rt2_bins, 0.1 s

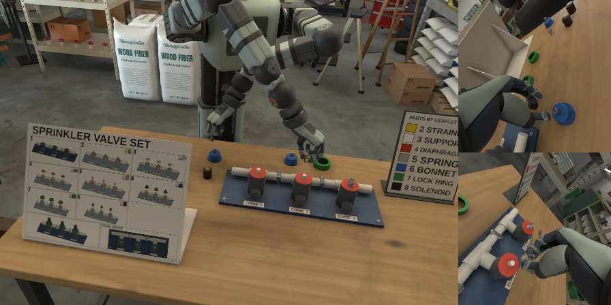R 548 32 165, -1 -1 -100, 63 78 -1, 11, tips 13 27 104, 20 51 105, 5 50 105, -8 35 51. L 273 -152 97, 0 -1 -100, -36 93 0, 26, tips 13 -20 105, 20 -58 106, 5 -59 105, -8 -34 56. Base. Camera 1171 -449 707, -76 30 -58, 33 94 4

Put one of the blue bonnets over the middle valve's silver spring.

0 128 128 127 128 128 128 255 128 128 128 128 128 128 128 128 128 128 128 127 128 128 127 128 128 128 174 128 128 128 128 128 128 128 128 128 128 128 128 128 128 128
